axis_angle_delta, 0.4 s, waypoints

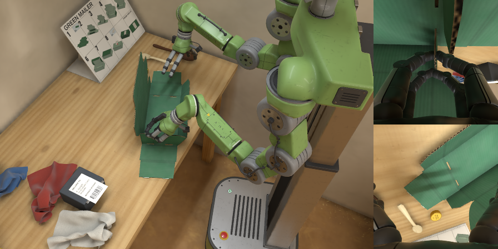R 463 -309 936, 7 24 -97, 37 90 25, 126, tips 18 -100 127, 18 102 129, -18 102 129, -18 -102 129. L 510 36 889, 65 8 -76, -13 99 -1, 0, tips 19 5 144, 18 -7 146, -18 -7 147, -18 0 142. Base. Camera 232 900 2113, 10 -61 -79, -98 -19 2

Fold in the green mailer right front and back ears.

right position: 3.2 -3.1 -4.3; rotation: 0.37 0.45 -0.81 41.9; thumb: 0.0 -0.2 0.0; index: 0.0 0.0 0.0; middle: 0.0 0.0 0.0; ring: 0.0 0.0 0.0
left position: -0.3 0.1 -1.0; rotation: 0.21 0.97 0.13 1.8; thumb: 0.0 -2.6 -1.7; index: 0.0 4.0 -3.2; middle: 0.0 4.5 -3.7; ring: 0.0 -3.7 -2.8
base: 0.0 0.0 -0.1
